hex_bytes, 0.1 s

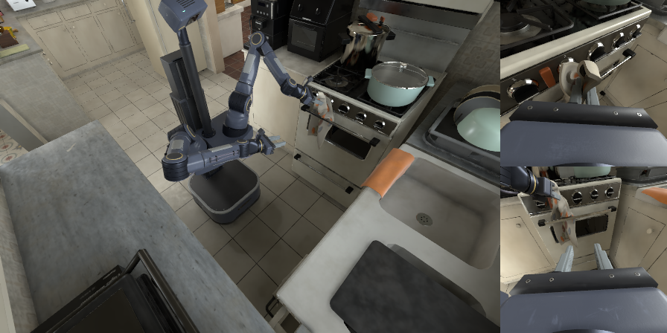R 106 800 813, 84 28 47, 49 0 -87, 40. L 358 780 1091, 86 51 4, 4 0 -100, 6. Camera 1665, -5 77 63, 100 6 0

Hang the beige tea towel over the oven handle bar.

8008017FF800800800A3674089F8017D4801804FFF
